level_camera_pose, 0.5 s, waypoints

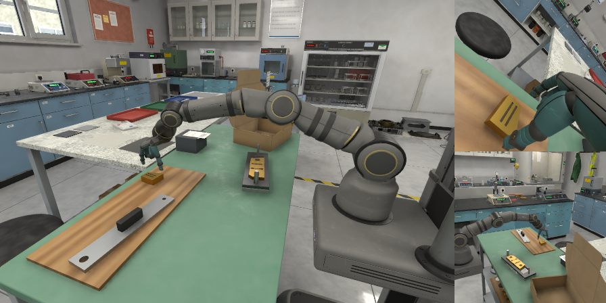R -254 350 704, 0 100 0, -87 0 49, 50, tips 13 -3 105, 12 81 105, 5 37 62. Base. Camera 1224, 1 39 92, 100 -2 0
R436587426500600500413500549050t500500500i500500500m500500500 B500500500

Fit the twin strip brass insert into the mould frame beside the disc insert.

R435591425500600500412499548050t501500500i500499500
